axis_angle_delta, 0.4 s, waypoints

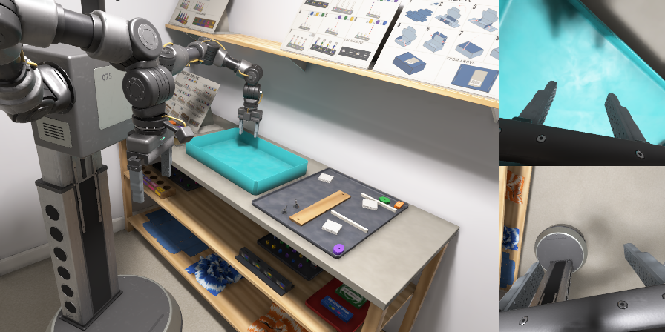R 421 -260 349, 0 0 -100, 13 -99 0, 110. L 260 710 113, 0 0 -100, 100 1 0, 67. Base. Camera 832 -804 733, -31 84 -44, 92 38 9

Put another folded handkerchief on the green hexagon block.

right position: 0.0 0.0 0.0; rotation: 0.26 0.97 -0.01 0.1
left position: 15.2 -2.2 -0.1; rotation: 0.02 0.01 1.00 15.4
base: 0.0 0.0 0.0
